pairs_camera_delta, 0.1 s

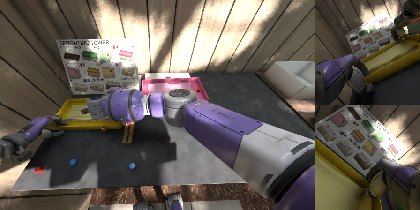R -221 -31 603, 8 30 95, -7 -95 30, 21, tips 15 30 124, 21 65 125, 4 66 125, -12 66 121. L -449 107 495, 9 30 95, 7 95 -30, 24, tips 15 -27 125, 21 -66 125, 4 -66 126, -12 -67 122. Base. Camera 482, 0 -63 -78

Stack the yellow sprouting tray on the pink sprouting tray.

R: position x=+1 y=+1 z=+3 rotation rx=+0.0 ry=+0.1 rz=+0.0 grip=-6 thumb thumb_x=+0 thumb_y=+3 thumb_z=+1 index index_x=+0 index_y=-5 index_z=+0 middle middle_x=+0 middle_y=-5 middle_z=+0 ring ring_x=+0 ring_y=-5 ring_z=+0 | L: position x=+0 y=+0 z=+0 grip=-8 thumb thumb_x=+0 thumb_y=-6 thumb_z=+0 index index_x=+0 index_y=+4 index_z=+0 middle middle_x=+0 middle_y=+6 middle_z=+0 ring ring_x=+0 ring_y=+4 ring_z=+0
